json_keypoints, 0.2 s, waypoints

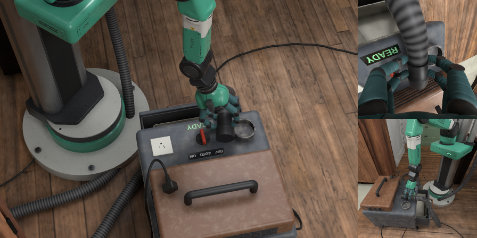R 552 49 450, 35 7 -93, 80 50 33, 38, tips 18 -26 146, 18 28 147, -18 29 146, -18 -27 146. Camera 989 -791 1932, -31 44 -84, 83 56 -2
{"arm": {"points": [510.6, 41.0, 562.0, 529.2, 34.5, 440.1, 575.6, 63.5, 459.5], "thumb": [18.5, -25.8, 146.3], "index": [18.4, 28.3, 146.9], "middle": [-18.4, 28.9, 146.3], "ring": [-18.4, -26.5, 146.1]}}

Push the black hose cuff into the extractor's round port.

{"arm": {"points": [512.3, 30.5, 571.9, 535.8, 41.2, 452.7, 571.8, 58.5, 469.2], "thumb": [18.5, 1.7, 134.8], "index": [18.4, -12.7, 127.8], "middle": [-18.4, -11.1, 128.3], "ring": [-18.4, 12.0, 128.1]}}
